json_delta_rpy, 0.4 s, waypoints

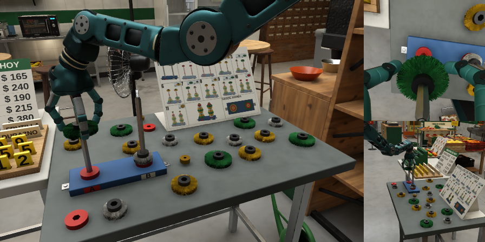R 625 247 170, 0 0 -100, -69 -72 0, 77, tips 0 -48 152, 38 22 152, -42 24 152. Base. Camera 20 446 452, 68 -60 -42, -67 -74 -2

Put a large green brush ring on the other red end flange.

{"arm": {"position": {"x": 0.0, "y": 0.1, "z": 1.8}, "grip": 0.58, "thumb": {"thumb_x": 0.0, "thumb_y": -5.5, "thumb_z": 0.1}, "index": {"index_x": 5.4, "index_y": 3.3, "index_z": 0.1}, "middle": {"middle_x": -5.1, "middle_y": 2.9, "middle_z": 0.1}}, "base": {"forward": -0.1, "left": 0.0, "turn_left": 0.0}}
